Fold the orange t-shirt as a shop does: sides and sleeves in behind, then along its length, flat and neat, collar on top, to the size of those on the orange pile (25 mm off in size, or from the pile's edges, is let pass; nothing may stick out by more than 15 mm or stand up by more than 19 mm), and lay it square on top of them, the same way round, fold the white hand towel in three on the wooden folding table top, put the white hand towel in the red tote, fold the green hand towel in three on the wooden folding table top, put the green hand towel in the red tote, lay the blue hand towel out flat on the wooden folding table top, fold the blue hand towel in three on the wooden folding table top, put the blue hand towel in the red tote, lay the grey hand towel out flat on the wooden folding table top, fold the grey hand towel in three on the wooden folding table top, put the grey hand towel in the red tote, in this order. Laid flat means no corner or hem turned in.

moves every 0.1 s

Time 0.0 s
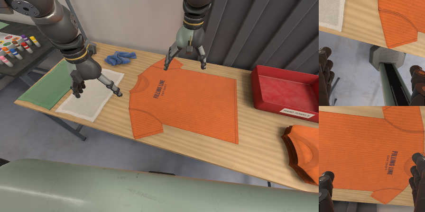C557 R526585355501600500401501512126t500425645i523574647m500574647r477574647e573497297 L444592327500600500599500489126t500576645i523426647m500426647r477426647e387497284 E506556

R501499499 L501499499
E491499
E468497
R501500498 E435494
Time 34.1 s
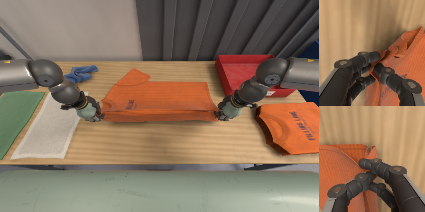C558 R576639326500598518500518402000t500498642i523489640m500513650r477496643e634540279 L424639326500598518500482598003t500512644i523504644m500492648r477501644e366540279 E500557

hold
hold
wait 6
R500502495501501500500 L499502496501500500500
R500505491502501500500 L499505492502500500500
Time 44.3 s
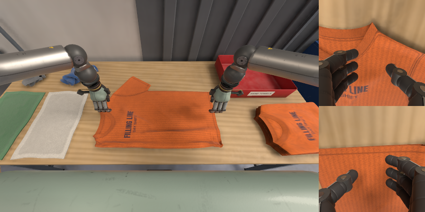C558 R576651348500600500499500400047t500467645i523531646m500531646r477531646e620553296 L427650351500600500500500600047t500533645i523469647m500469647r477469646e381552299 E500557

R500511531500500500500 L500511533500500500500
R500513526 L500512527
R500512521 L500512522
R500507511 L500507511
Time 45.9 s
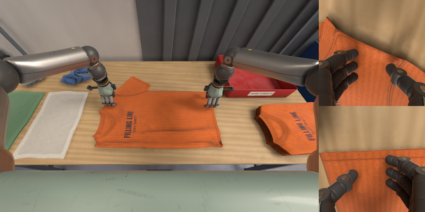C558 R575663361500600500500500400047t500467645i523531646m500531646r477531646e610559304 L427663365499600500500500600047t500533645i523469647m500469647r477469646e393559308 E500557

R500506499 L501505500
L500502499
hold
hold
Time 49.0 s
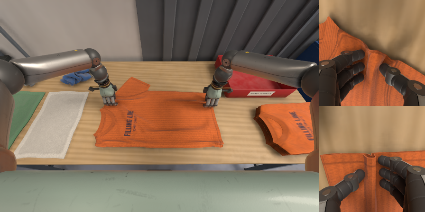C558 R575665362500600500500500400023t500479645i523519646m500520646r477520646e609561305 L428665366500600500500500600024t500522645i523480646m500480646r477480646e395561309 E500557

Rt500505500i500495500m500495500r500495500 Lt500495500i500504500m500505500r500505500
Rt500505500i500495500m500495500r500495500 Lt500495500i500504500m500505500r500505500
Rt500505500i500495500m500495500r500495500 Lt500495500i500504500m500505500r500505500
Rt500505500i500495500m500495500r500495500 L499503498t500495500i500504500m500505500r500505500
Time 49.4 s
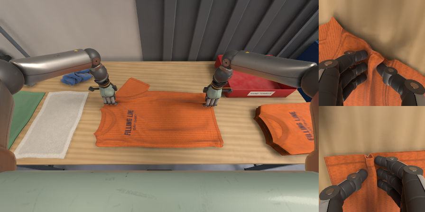C558 R575665362500600500500500400013t500484645i523513646m500515647r477514646e609561305 L428665366500600500500500600014t500517645i523484646m500485647r477485647e395561309 E500557

Rt500505500i500495500m500495500r500495500 Lt500495500i500504500m500505500r500505500
Rt500505500i500495500m500495500r500495500 L499502498t500495500i500504500m500505500r500505500
Rt500505500i500495500m500495500r500495500 Lt500495500i500504501m500505500r500505500
Rt500505500i500495500m500495500r500495500 Lt500495500i500504501m500505500r500505500
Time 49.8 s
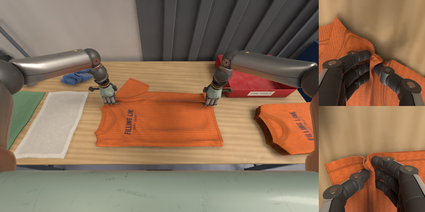C558 R575665362500600500500500400004t500488645i523508647m500510647r477508647e609561305 L428665366500600500500500600004t500512645i523489647m500490647r477490647e395560309 E500557

Rt500506500i500495500m500494500r500495500 Lt500495500i500505500m500505500r500505500
Rt500501500i500495500m500494500r500495500 Lt500494500i500506500m500506500r500506500
Ri500494500m500498499r500494500 Lt500499499i500506499m500507499r500506499
R501503499t500504498i500498499m500496498r500499499 Li500506500m500502499r500506500
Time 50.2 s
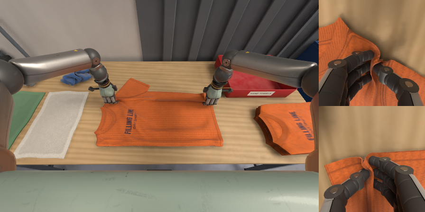C558 R575665362500600500500500400003t500488646i523503647m500508647r477504647e609561305 L428665366500600500500500600002t500512646i523495647m500492648r477496647e395560309 E500557

Rt500511496i500497498m500494498r500497498 Li500506500r500505500
Rt500516493i500495497m500491497r500495497 Lt500492497i500502499m500506498r500502498
R500502499t500519491i500493496m500489495r500493496 L499502499t500486495i500503497m500509497r500504497
Rm500489496r500494497 Lt500482492i500505496m500511496r500506496
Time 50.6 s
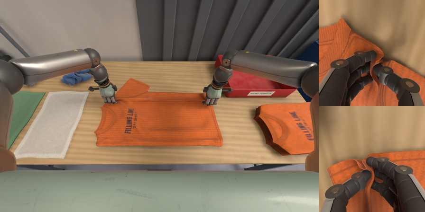C558 R575665362500600500500500400001t500491645i523500644m500509647r477501645e609561305 L428665366500600500500500600001t500510645i523499645m500492647r477498646e395560309 E500557

Ri500496498
Rt500516492
Li500502499
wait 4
L499503499
hold
hold
R501503499 L499502498
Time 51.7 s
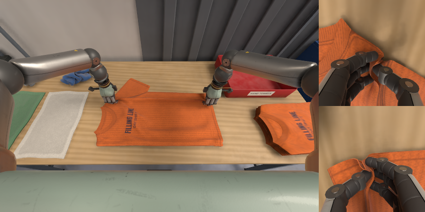C558 R575665362500600500500500400001t500491645i523499644m500509647r477500644e609561305 L428665366500600500500500600001t500510645i523501644m500491647r477499645e395560309 E500557

hold
hold
R501502498500500500500 L500503499
hold
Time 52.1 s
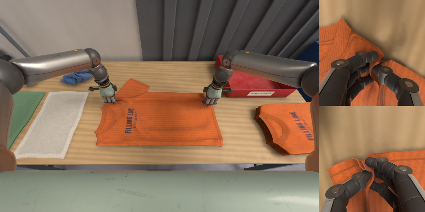C558 R575665362500600500500500400001t500491645i523499644m500509647r477500644e609561305 L428665366500600500500500600001t500510645i523501644m500491647r477499645e395560309 E500557

hold
L499502498
R500503499
hold
hold
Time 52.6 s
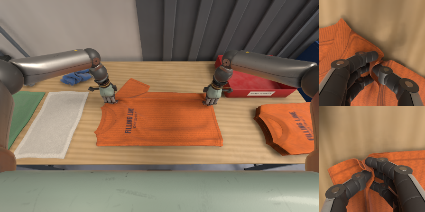C558 R575665362500600500500500400001t500491645i523499644m500509647r477500644e609561305 L428665366500600500500500600001t500510645i523501644m500491647r477499645e395560309 E500557

R501497496 L499497496
R502491493 L499491492
R502485491 L499485490499500499500
R501481489 L499481488
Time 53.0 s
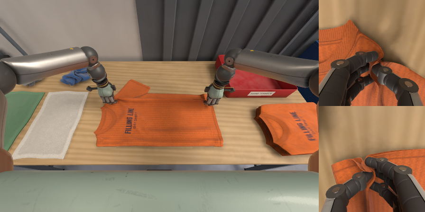C558 R576661359500600500500500400000t500492645i523498644m500510648r477499644e612559303 L427661363500600499500501600000t500509645i523501644m500491648r477499645e392559306 E500557

R501479489499501500500m500487495 L498479486499500500500
R501479490498500500500 L499480485498500500500e494487497
R501480490498500500500e502486500 L499480486e495482499
R501480490498500500500e501481500 L499480486498500500500e495478498
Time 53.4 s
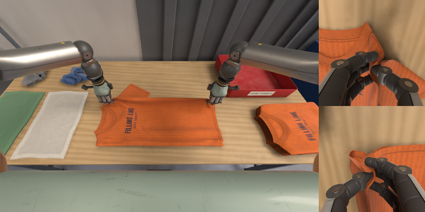C558 R576652355500600498500498400000t500492645i523498644m500510648r477499644e615554301 L427652357500600498500502600000t500509645i523501644m500491648r477499645e387552304 E500557

R500480490498500500500e501480500 L499480485498500500500e496479498
R501480489498500500500e500481500 L499480484498500500500e497485497
R501480488497500500500e502480499 L499480485497500500500e497485497
R500481487497500500500e500480498 L499481485497500500500e499482498
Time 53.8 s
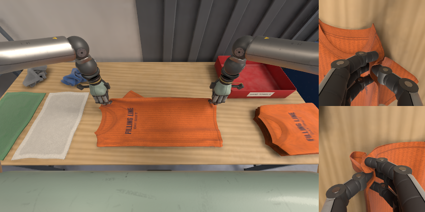C558 R576646351500600495500495400000t500492645i523498644m500510648r477499644e616546300 L427646352500600495500505600000t500509645i523501644m500491648r477499645e385545302 E500557

R500481485497500500500e501482497 L499481484497500500500e500481497
R500478485497500500500e501480496 L500479485497500500500e499480497
R501480484497500500500e501484496 L500480484497500500500e499485497
R500481485497500500500e501484496 L500481484497500500500e497489495
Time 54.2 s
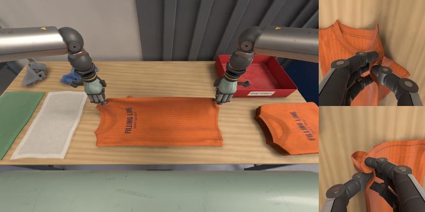C558 R576635344500600490500490400000t500492645i523498644m500510648r477499644e618537297 L427635344500600490500510600000t500509645i523501644m500491648r477499645e383536299 E500557

R500481485497500500500e501483495 L500481484497500500500e497487495
R500481484497500500500e501485495 L500481484497500500500e500484496
R500481484e501485494 L499480485497500500500e499484495
R501481484497500500500e500483494 L499481484497500500500e500485495
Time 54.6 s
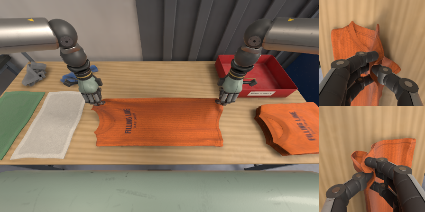C558 R576627337500599487500487401000t500492645i523498644m500510648r477499644e619530294 L427627338500599486500514599000t500509645i523501644m500491648r477499645e381530296 E500557

R501480484497500500500e500485495 L500481484497500500500e501483494
R500481484497500500500e502489494 L500481484e500486494
R500482483497500500500e501488494 L500481483498500500500e498489493
R500482483497500500500e500485493 L500482483497500500500e500488494
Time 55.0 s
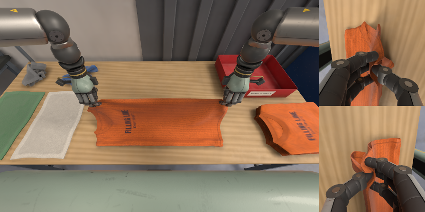C558 R576619331500598483500483402000t500492645i523498644m500510648r477499644e621524291 L427619331500599483500517599000t500509645i523501644m500491648r477499645e380523292 E500557

R500482482497500500500e501486493 L499483482497500501500e501485493
R500483481497500500500e500486492 L500484481497500500500e500487493
R500484481497500500500e500485492 L500484481497500500500
R500484481497500500500e501488492 L500484481497500500500e499489492
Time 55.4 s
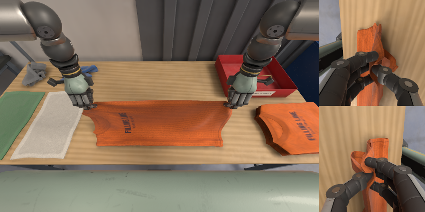C558 R576612323500598479500479402000t500492645i523498644m500511648r477499644e621517286 L427612323500598479500521598000t500508645i523501644m500491648r477499645e379518288 E500557

R500484481497500500500e502491492 L500484481497500500500e501486492
R500485481497500500500e501489491 L500485481497500500500e500489492
R501486480497500500500e500487490 L500486480497500500500e498492491
R501488479e502490490 L499488479497500500500e499491490
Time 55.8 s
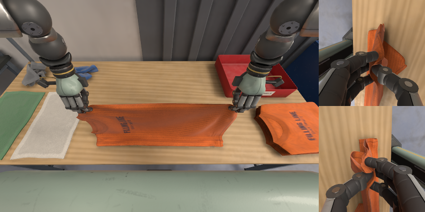C558 R576606315500597475500475403000t500492645i523498644m500511648r477499644e623512281 L427606315500597475500525597000t500508645i523501644m500491648r477499645e377513283 E500557

R500490478498500500500 L499490477497500500500e499489490
R500492477497500500500 L500492476e498493490
R500494476 L500493476498500500500
R500495476498500500500 L500494476497500500500
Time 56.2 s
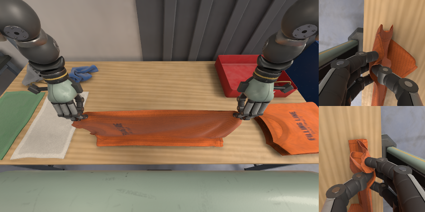C558 R576603306500596472500472404000t500492645i523498644m500511648r477499644e626512276 L427603306500596472500528596000t500508645i523501644m500491648r477499645e375510278 E500557

R500494476498500500500 L500495476
R500494476498500500500 L500495476498500500500
R500495477498500500500 L500495477498500500500
R501495478498500500500 L500495479498500500500
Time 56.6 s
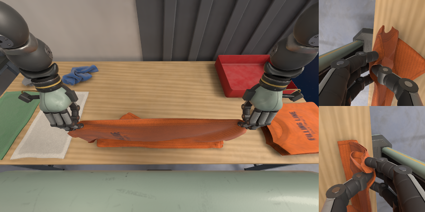C558 R576601296500595470500470405000t500493645i523498644m500511648r477499644e630513271 L427601297500595469500531595000t500508645i523501644m500491648r477499645e372512273 E500557

R500496481498500500500 L500496481498500500500
R500497485498500500500e503499494 L500496485
R500498491e500497497 L499497491
L499499496
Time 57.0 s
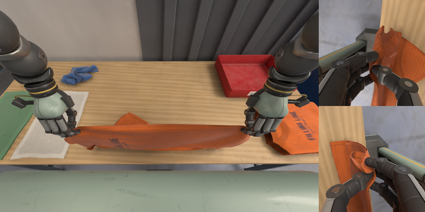C558 R576600290500595468500468405000t500493645i523498644m500511648r477499644e631513268 L427600291500595468500532595000t500508645i523501644m500491648r477499645e369513270 E500557

R500499499
hold
hold
hold
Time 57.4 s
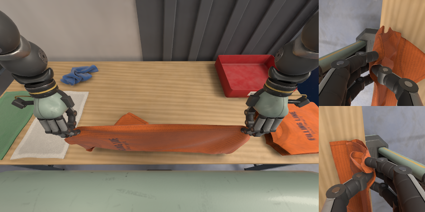C558 R576600290500594467500467406000t500493645i523498644m500511648r477499644e631513268 L427600290500595468500532595000t500508645i523501644m500491648r477499645e369513270 E500557

hold
hold
hold
hold
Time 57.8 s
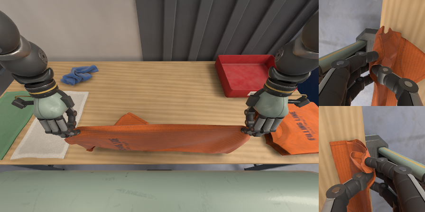C558 R576600290500595467500467405000t500493645i523498644m500511648r477499644e631513268 L427600290500595468500532595000t500508645i523501644m500491648r477499645e369513270 E500557

hold
hold
hold
hold
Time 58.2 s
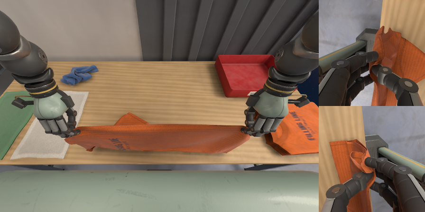C558 R576600290500595467500467405000t500493645i523498644m500511648r477499644e631513268 L427600290500595468500532595000t500508645i523501644m500491648r477499645e369513270 E500557

hold
hold
hold
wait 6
R501503502 L500503502
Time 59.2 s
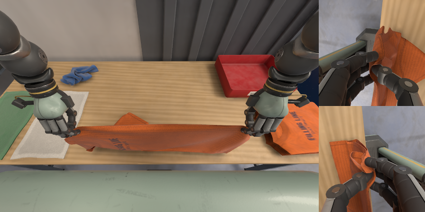C558 R576600290500595467500467405000t500493645i523498644m500511648r477499644e631513268 L427600291500595468500532595000t500508645i523501644m500491648r477499645e369513270 E500557

R501507506 L500507506
R500511511 L499511510499500500500e508498512
R500514514499500500500 L499514513
R501515514 L500515514499500500500
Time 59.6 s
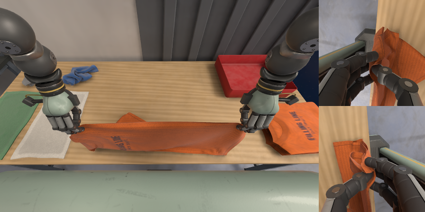C558 R576606295500594466500466406000t500493645i523498644m500511648r477499644e629514273 L426606296500594466500534594000t500508645i523501644m500491648r477499645e372513275 E500557

R500515514 L500515514
R500515514500500500500 L499515514
R501514514 L499515514500500500500
R500514514500500500500 L500515514
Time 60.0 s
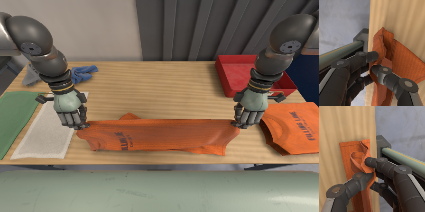C558 R576612301500594466500466406000t500493645i523498644m500511648r477499644e626516279 L426612301500594465500535594000t500508645i523501644m500491648r477499645e375515281 E500557

R500515515499500500500 L500515514499500500500
R500516515 L500515515
R500515515499500500500e489502516 L500515515499499500500
R500514514e488502516 L499515514
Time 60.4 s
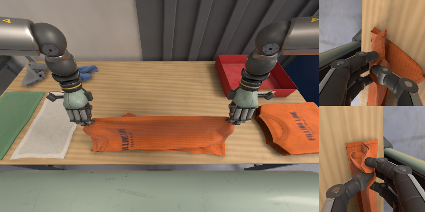C558 R576619309500593463500463407000t500493645i523498644m500511648r477499644e622517286 L426619309500593463500537593000t500508645i523501644m500490648r477499645e379517288 E500557

R500514514 L499515514499500500500
R500515514499501500500 L500515514
R501515515 L500515514499500500500
R501515515499500500500 L500515515
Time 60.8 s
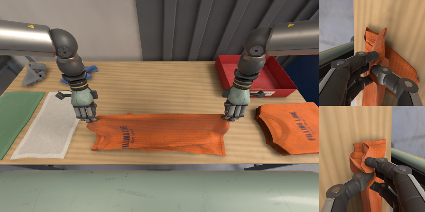C558 R576625315500593462499462407000t500493645i523498644m500511648r477499644e617520293 L426626315500592462500538592000t500508645i523501644m500490648r477499645e384520295 E500557

R500515514 L500515515e514505515
R500515514499500500500 L499515514499500500500e514506515
R500515514 L499514514e512513515
R500515515 L500515515e509518514
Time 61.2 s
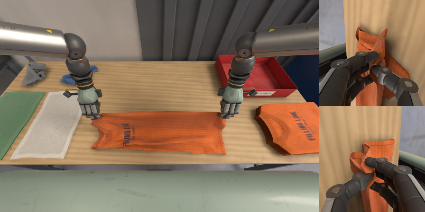C558 R576632321500592460500460408000t500493645i523498644m500511648r477499644e612524299 L426632322500592460500540592000t500508645i523501644m500490648r477499645e389524301 E500557

R500514515500500500500 L500515514499500500500e510517514
R500511511499500500500e492514511 L499512511
R500508507e495514508 L500508508
R501504503e497510505 L500503503
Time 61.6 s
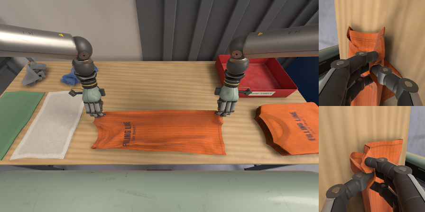C558 R576638327500591459500459409000t500493645i523498644m500511648r477499644e609529303 L426638327500591459500541591000t500508645i523501644m500490648r477499645e392529305 E500557

Re497503503
hold
hold
hold
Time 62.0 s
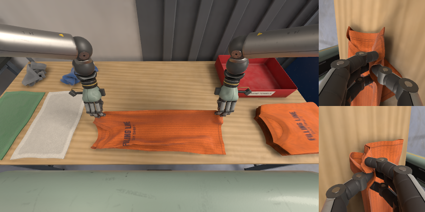C558 R576638327500591459500459409000t500493645i523498644m500511648r477499644e609529304 L426638327500591459500541591000t500508645i523501644m500490648r477499645e392529305 E500557

hold
hold
hold
R500494495 L500494495
R500489491501500500500 L500489491
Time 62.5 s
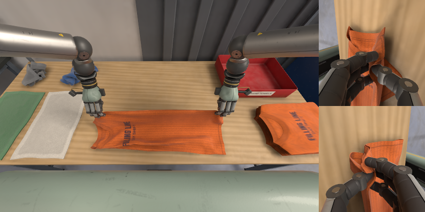C558 R576637327500591459500459409000t500493645i523498644m500511648r477499644e609529303 L426637327500591459500541591000t500508645i523501644m500490648r477499645e392529304 E500557

R500485487 L500485488502500500500
R500483485502500500500 L500483485
R500481485502500500500 L500481484502500500500
R500480484 L500480484
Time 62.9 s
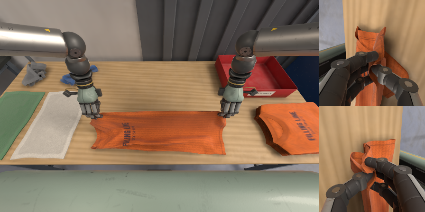C558 R576630321500592462500462408000t500493645i523498644m500511648r477499644e614525297 L426631321500592461500538592000t500508645i523501644m500490648r477499645e386525299 E500557

R500480484501500500500 L500480485501500501500
R500480484502500500500 L500481485502500501500
R500481484502500500500 L500481484
R500480484 L500480483501500500500
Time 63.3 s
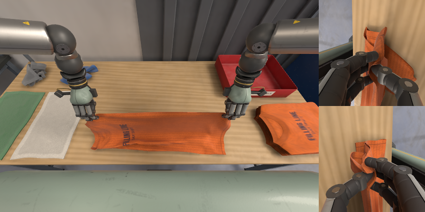C558 R576622315500593464500464407000t500493645i523498644m500511648r477499644e620522290 L426622315499593464500536593000t500508645i523501644m500490648r477499645e381521293 E500557

R500480484501500500500 L500480484502500500500
R500480484502500500500 L499480484e492490485
R500481484e506490486 L499480484501499500500e493490486
R500481484501500500500e503485486 L500480484501500500500
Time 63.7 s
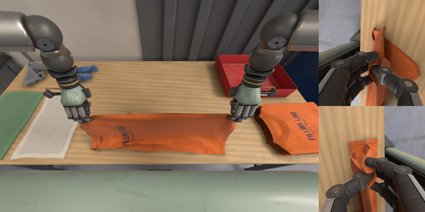C558 R576615309500594467500467406000t500493645i523498644m500511648r477499644e624518283 L426615309499594466500534594000t500508645i523501644m500490648r477499645e377517286 E500557

R500480484501500500500e503483485 L500480485501500500500
R500480485501500500500e504488485 L500481485501500500500e495489486
R500480485501500500500e505492485 L500480484501500500500e497485484
R500480484501500500500e505494485 L500480484501500500500e497488484
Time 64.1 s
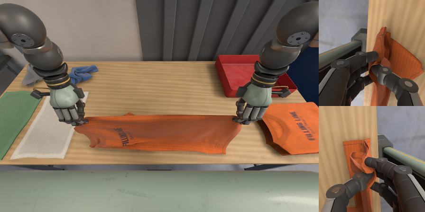C558 R576607303500595468500468405000t500493645i523498644m500511648r477499644e627513276 L427607303500595468500532595000t500508645i523501644m500490648r477499645e374513278 E500557

R501480484501500500500e504490485 L500480485501500500500e495492485
R500481485501500500500e502486484 L500480485501500500500e495493486
R500482485e502489485 L500480486501500500500e498489485
R500483486501500500500 L500480486e500486484
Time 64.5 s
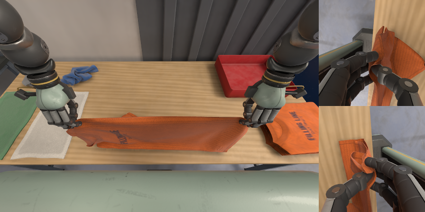C558 R576598296500595470500470405000t500493645i523498644m500511648r477499644e628509269 L427597296500596470500530596000t500508645i523501644m500490648r477499645e372509271 E500557

R500485487 L500480487e500488485
R501488487 L500481488
R500491489 L500484489
R500493492e499494494 L500487491
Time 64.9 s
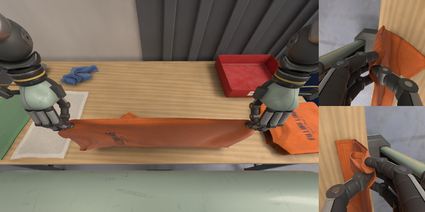C558 R576592291500596471500471404000t500493645i523498644m500511648r477499644e630508264 L427589292500596471500529596000t500508645i523501644m500490648r477499645e371506265 E500557

R500495495 L499492495
L499497498
hold
hold
